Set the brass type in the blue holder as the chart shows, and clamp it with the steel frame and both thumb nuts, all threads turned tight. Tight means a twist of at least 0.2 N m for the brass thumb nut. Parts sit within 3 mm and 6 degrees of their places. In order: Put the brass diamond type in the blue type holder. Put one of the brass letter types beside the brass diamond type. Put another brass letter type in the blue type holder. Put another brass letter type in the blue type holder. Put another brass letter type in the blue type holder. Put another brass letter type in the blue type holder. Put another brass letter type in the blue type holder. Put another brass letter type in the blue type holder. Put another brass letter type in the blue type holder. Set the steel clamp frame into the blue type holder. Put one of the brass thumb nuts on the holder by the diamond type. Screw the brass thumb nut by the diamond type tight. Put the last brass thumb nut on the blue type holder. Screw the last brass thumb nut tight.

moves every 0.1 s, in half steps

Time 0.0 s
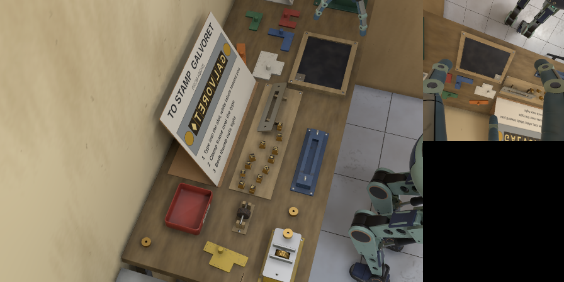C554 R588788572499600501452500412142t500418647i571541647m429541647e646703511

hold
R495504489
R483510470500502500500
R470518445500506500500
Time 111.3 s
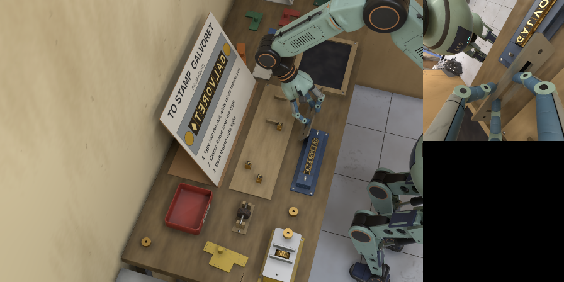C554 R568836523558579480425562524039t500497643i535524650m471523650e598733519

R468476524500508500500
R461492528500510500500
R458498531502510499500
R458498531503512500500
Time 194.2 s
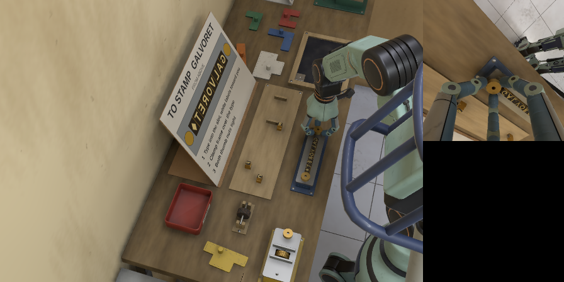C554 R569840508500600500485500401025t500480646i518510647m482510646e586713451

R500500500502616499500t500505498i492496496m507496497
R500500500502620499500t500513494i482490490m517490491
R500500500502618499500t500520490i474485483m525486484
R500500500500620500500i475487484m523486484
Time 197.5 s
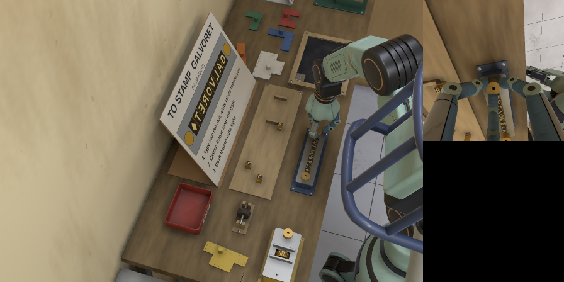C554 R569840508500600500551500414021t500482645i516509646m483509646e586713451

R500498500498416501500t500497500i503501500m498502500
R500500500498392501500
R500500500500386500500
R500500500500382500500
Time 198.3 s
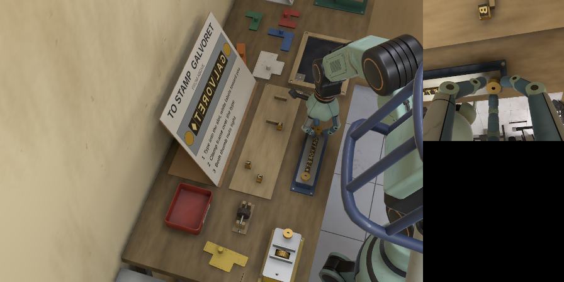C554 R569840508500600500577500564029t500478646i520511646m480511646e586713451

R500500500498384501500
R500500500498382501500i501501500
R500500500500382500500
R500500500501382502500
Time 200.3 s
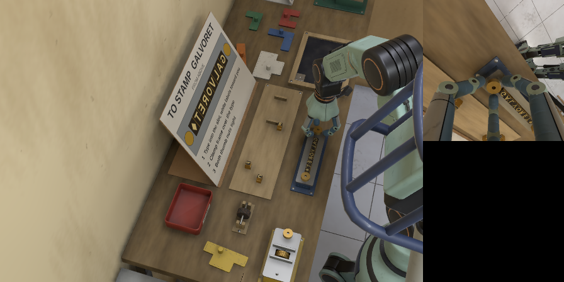C554 R569840508500600500505500400033t500476646i521512647m479512647e586713451

hold
hold
R500500500500508500500t500504500i496497500m505497500
R500500500500524500500
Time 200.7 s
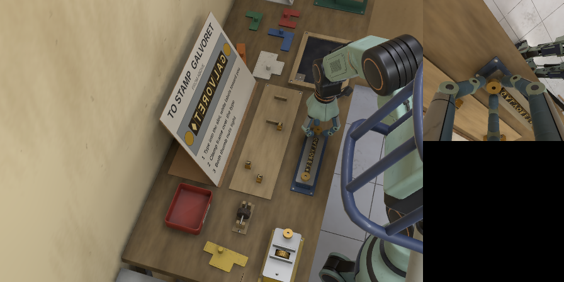C554 R569840508500600500501500400029t500478646i520511647m481511647e586713451

R500500500500562500500t500504500i496497500
R500500500502598499500t500504501i496498500m503498500
R500500500502614499500t500504498i492496496m507496496
R500500500500616500500t500511495i484491491m516491491
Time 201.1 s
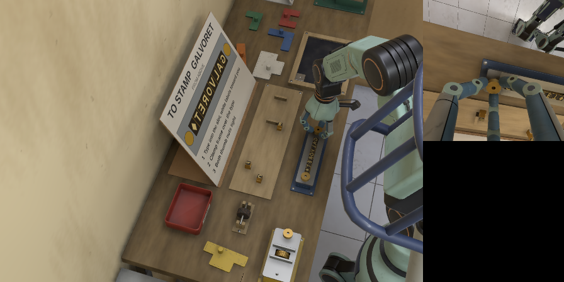C554 R569840508500600500435500424021t500481646i517508646m484510646e586713451

R500500500500620500500t500514492i480489488m520488488
R500498500502620499500t500513494i482491490m517490490
R500498500502620499500t500513494i481491490m517489490
R500498500500620500500i481491489
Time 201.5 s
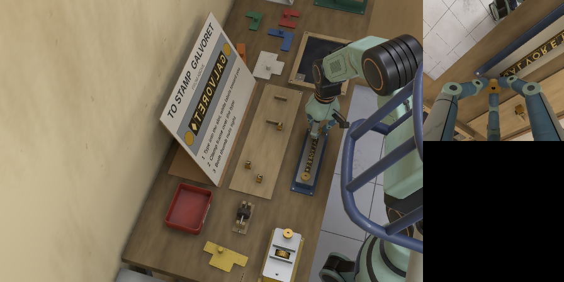C554 R569840508500600501400500504019t500482646i516508646m485509646e586713451

R500498500500618500500t500513493
R500498500500618500500
R500498500500618500500
R500498500500620500500
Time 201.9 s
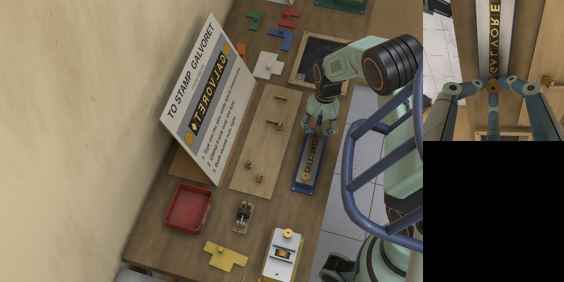C554 R569840508500600500440500580019t500482645i516508646m485509646e586713452

R500498500502620499500t500514493i480491489m518488489
R500498500502618499500t500515493i480491488m519488488
R500498500500620500500i479491488
R500498500500618500500i480490488
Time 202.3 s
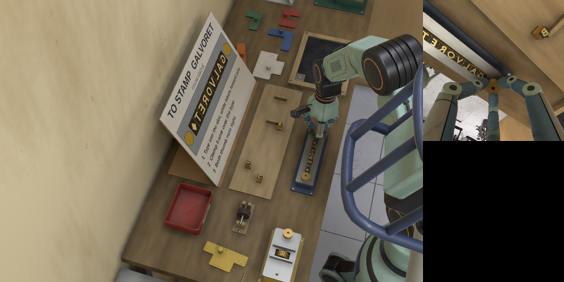C554 R569841508500600500513500599019t500482645i516508646m485508646e586713452

R500498500500620500500
R499498498502620499500
R497498500502618499500
R498496501500618500500
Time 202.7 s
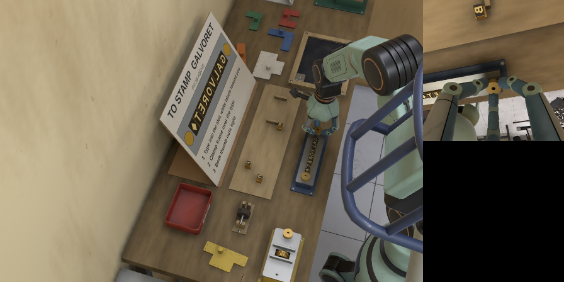C554 R569841508500600500591500542019t500482645i515508646m485509646e586713451

R500496500500618500500t500514493i481490489m519488488
R498498501502618499500
R498498501502620499500t500513493i482491489m518489489
R498496501502620499500
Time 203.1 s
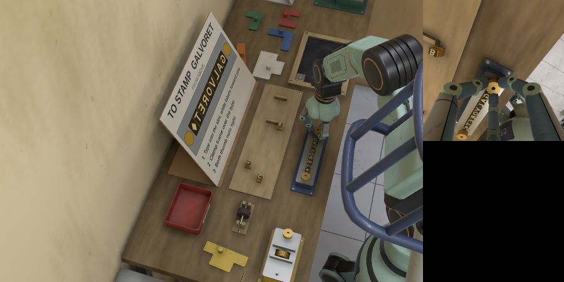C554 R569841508500600500590500456019t500482645i516508646m485509646e586713452

R498496501502620499500
R500498500500610500500
R500498500500570500500t500513493i481490488m519487488
R500496500500526500500
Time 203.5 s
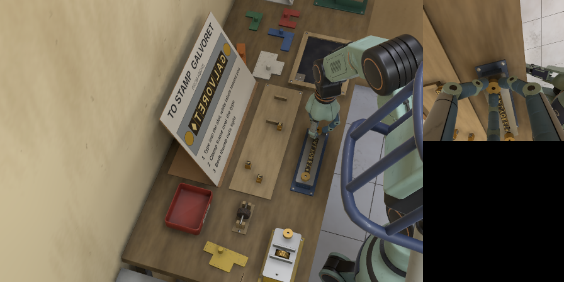C554 R569841508500600500546500411019t500482645i516508646m485509646e586713452

Rt500512494i483491490m516489490
Rt500509496i486493493m513491493
Rm513491492
hold
R498496501
R498494501
hold
Rt500512494i483491490m516490490
Rt500513493i481490489m518488489
Rt500514493i480490488m518488488
R500500500
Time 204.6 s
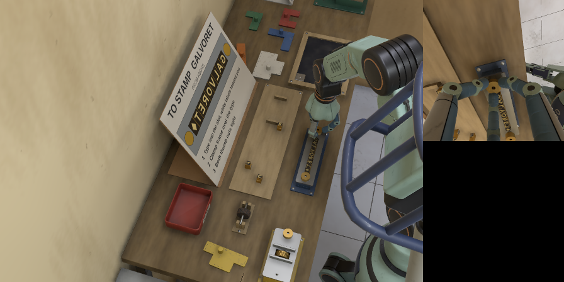C554 R569840508500600500545500411019t500482645i516508646m485509646e586713451

hold
hold
hold
R500496500500490500500t500508496i488494494m511493494
R500494500500472500500t500501499i498499499m502499499
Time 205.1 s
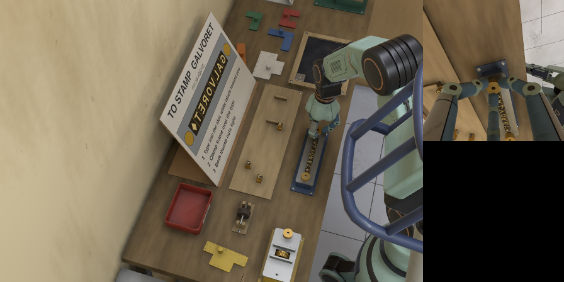C554 R569840508500600500548500412019t500482645i516509646m485508646e586713451

R498494501500434500500t500498500i502501500m499501500
R498494501500400500500t500497500i503501500m498502500
R500498500500386500500t500497500
R502500499498384501500t500499500
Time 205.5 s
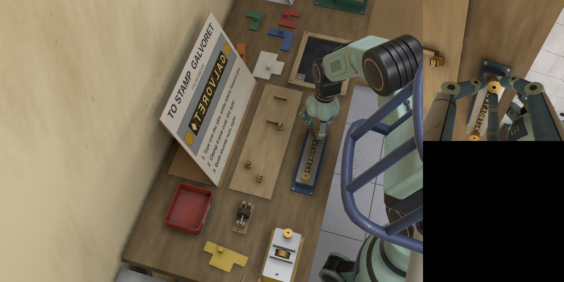C554 R569840508500600500591500459026t500479645i518510646m482510646e586713451

R500500500498382501500i501500500
R501500502498382501500t500499500i502501500m498501500
R500502500498382501500t500499500
R500502500500382500500i501501500
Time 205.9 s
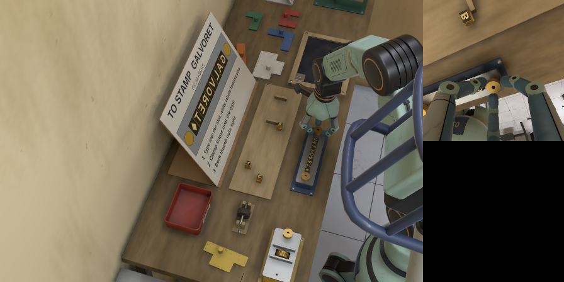C554 R569840508500600500590500544028t500478645i520511646m481511646e586713451

R500500500500382500500t500499501m499501500
R500498500498382501500t500498501m499501500
R500500500498382501500i501501500
R500500500498382501500
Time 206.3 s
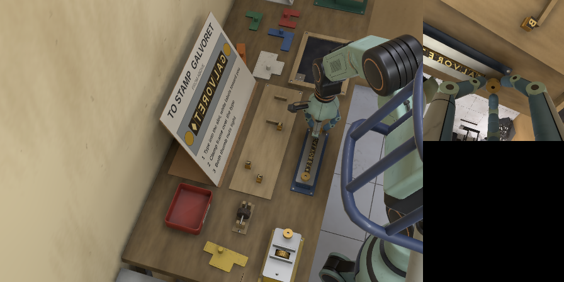C554 R569840508500600500523500597031t500476646i520511646m480512646e586713451

R500500500498380501500
R500500500498384501500
R500500500500382500500
R500500500500380500500
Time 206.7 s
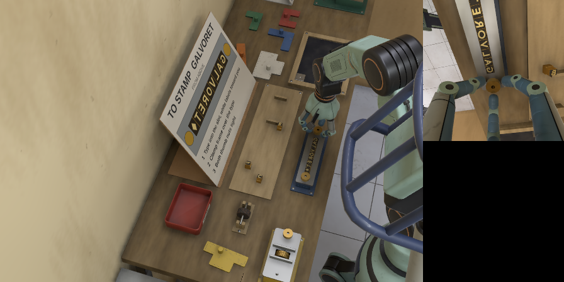C554 R569840508500600500439500579032t500476646i521512646m479512646e586713451

R500500500498380501500
R500500500498384501500
R500500500498382501500
R500500500500382500500
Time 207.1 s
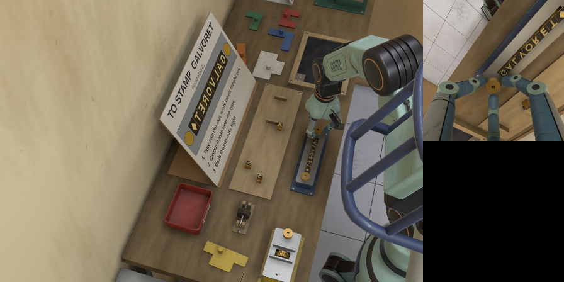C554 R569840508500600500400500502032t500476646i521512646m479512646e586713451

R500500500500382500500
R500500500498382501500
R500500500498382501500
R500500500500382500500
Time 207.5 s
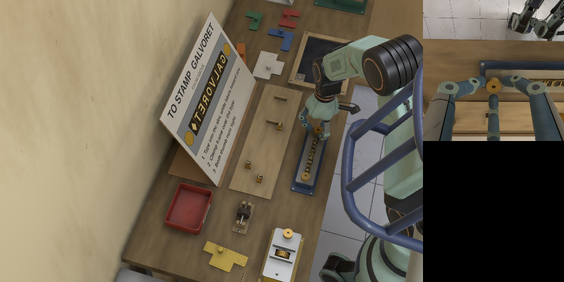C554 R569840508500600500427500432032t500476646i521512646m479512646e586713451

R500500500500382500500
R500500500498390501500
R500500500498430501500
hold
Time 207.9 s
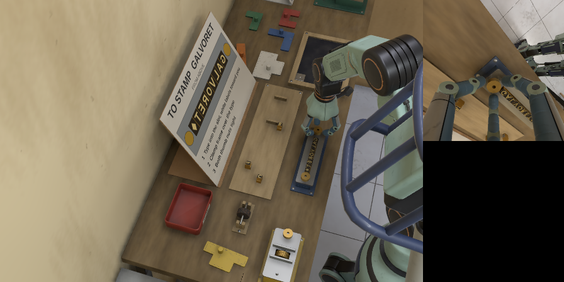C554 R569840508500600500503500400032t500476646i521512646m479512646e586713451

hold
R500500500500500500500
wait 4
R502502499
R502504499
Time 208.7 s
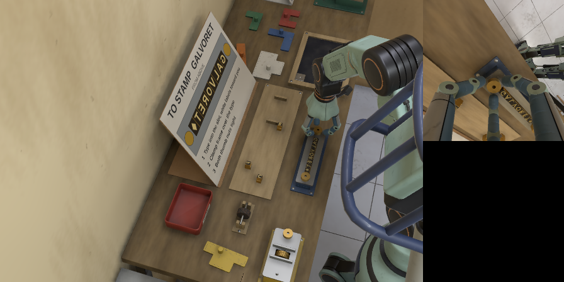C554 R569840508500600500504500400032t500476646i521512646m479512646e586713451

hold
hold
hold
R500500500500508500500t500504500i496498500m503498500
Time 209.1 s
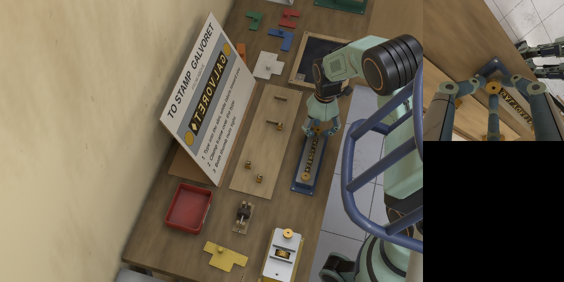C554 R569840508500600500504500400032t500476646i521512646m479512646e586713452

R500500500500522500500
R500500500502560499500t500504500m503498500
R500500500502598499500t500504500i496498500m504498500
R500500500502614499500t500505498i493496497m507496497
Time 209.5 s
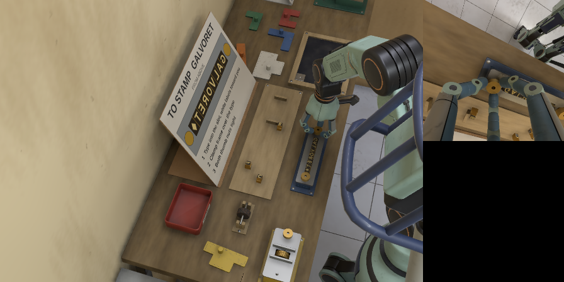C554 R569840508500600500452500412023t500481647i517510646m483510646e586713451

R500500500500618500500t500514493i483490490m517490490
R500500500500618500500t500520489i476486483m524485483
R500498500502620499500t500517491i478488486m521487486
R500498500502618499500i479489487m520487487
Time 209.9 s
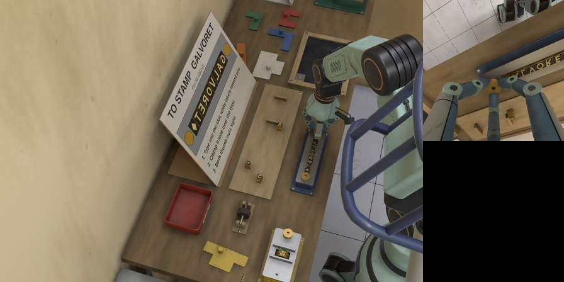C554 R569840508500600500402500481019t500482645i516508645m485509645e586713451

R500498500500618500500t500517491i478489487
R500498500500620500500
R500498500502620499500
R500498500502618499500
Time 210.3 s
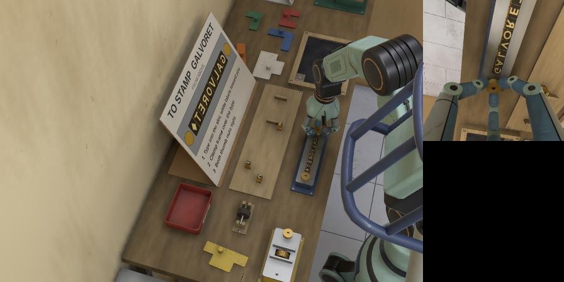C554 R569840508500600500424500565019t500482645i515508645m485509645e586713451

R498498501500618500500
R500498500500618500500
R500498500502618499500
R500498500502618499500
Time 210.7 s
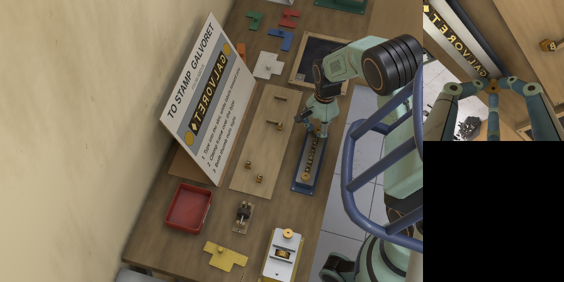C554 R569841508500600500503500600019t500482645i515508645m485509645e586713452

R500498500500620500500
R500498500500616500500
R500498500502618499500
R500498500502620499500
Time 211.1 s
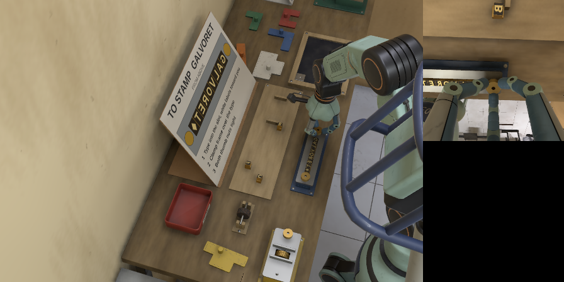C554 R569841508500600500579500561019t500482645i515509645m485509645e586713452

R500496500502618499500
R500498500502618499500
R500498500502618499500
R500496500500620500500
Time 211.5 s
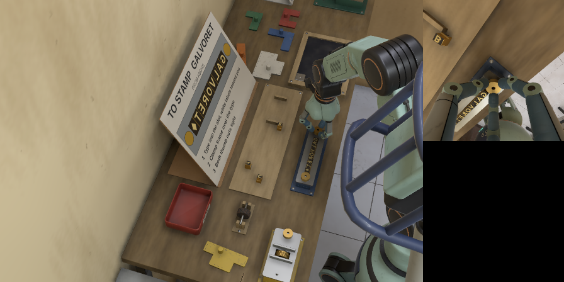C554 R569841508500600500597500477019t500483645i515509645m485509645e586713452

R500496500500618500500
R500498500502620499500
R500498500502610499500
R500496500500570500500
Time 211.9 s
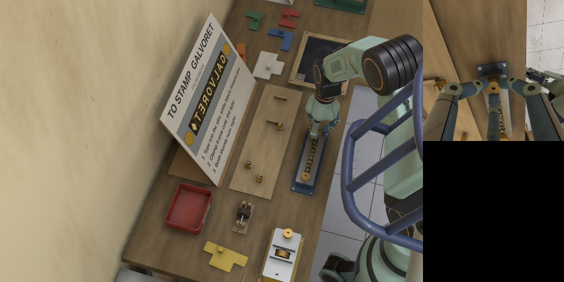C554 R569841508500600500550500413019t500483645i515509645m485509645e586713451

hold
R500498500499504498500
hold
R500496500500500500500
R500496500500498500500t500513494i484491491m515489491
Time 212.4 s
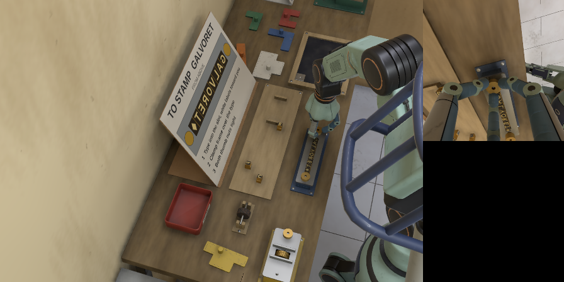C554 R569841508500600500545500411019t500483645i515509645m485509645e586713452

R500498500500488500500t500504498i494497497m505496497
R500498500500472500500t500499500i501500500m499501500
R500498500500436500500t500497500i503501500m498502500
R500498500498400501500
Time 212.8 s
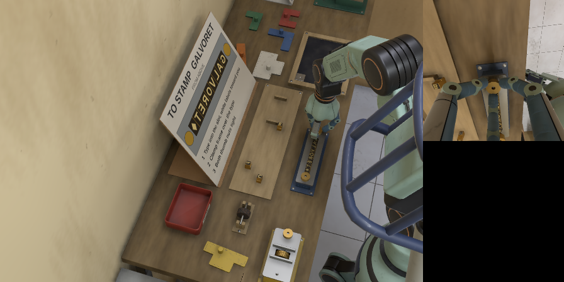C554 R569840508500600500559500419023t500481646i516510646m482509646e586713452

R500498500498384501500
R500500500498382501500t500499500
R500500500498380501500t500499500i501501500m499501500
R500500500500380503500t500499500
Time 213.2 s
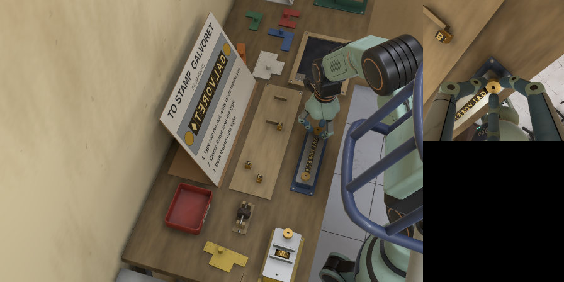C554 R569840508501600500600499503026t500479646i518510645m482511646e586713452

R500500500500382503500t500498501i502501501m498501501
R500500500500382500500
R500500500500382500500t500498501i502501501
R500500500498382501500m499500500
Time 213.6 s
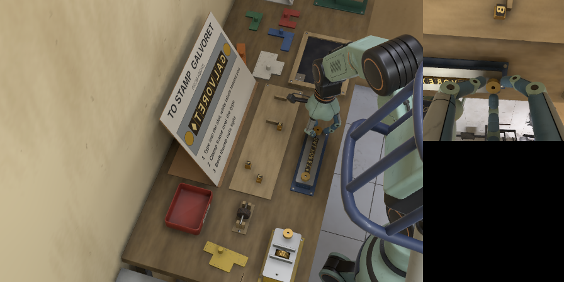C554 R569840508500600500570499572030t500477646i520511646m480512646e586713451

R500500500498382501500t500499500
R500502500498384501500
R500500500498382501500
R500500500500382500500
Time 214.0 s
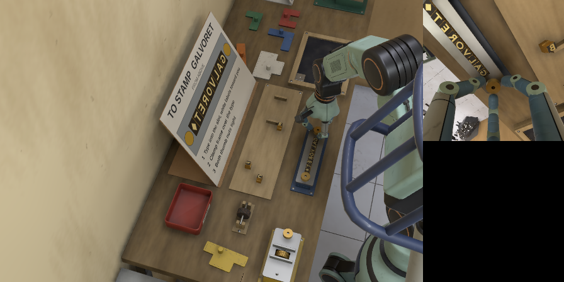C554 R569840508500600500489500599031t500476647i521512646m480512646e586713452

R500500500500380500500
R500500500498382501500
R500500500498382501500
R500500500500382500500
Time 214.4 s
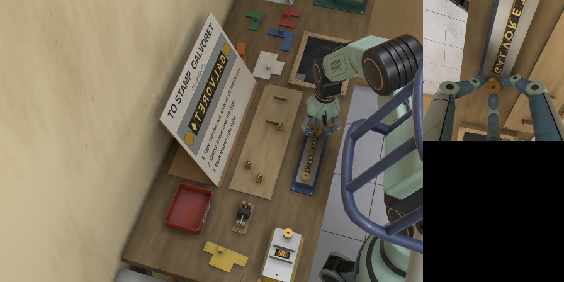C554 R569840508500600500410500543031t500476647i521512646m480512646e586713451

R500500500500384500500
R500500500498384501500
R500500500498382501500
R500500500500382500500
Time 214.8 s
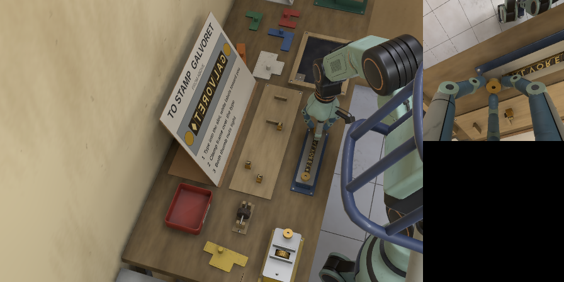C554 R569840508500600500409500458031t500476647i521512646m480512646e586713452

R500500500500382500500
R500500500498382501500
R500500500498382501500
R500500500500390500500
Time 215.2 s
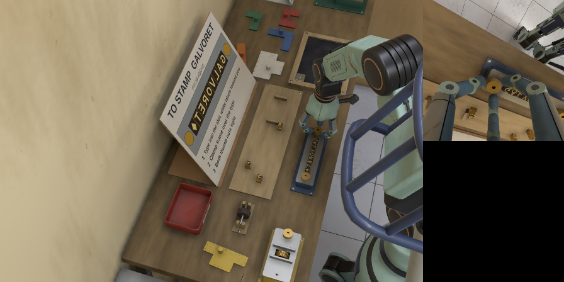C554 R569840508500600500476500403031t500476647i521512646m480512646e586713452

R500500500500432500500
hold
hold
hold
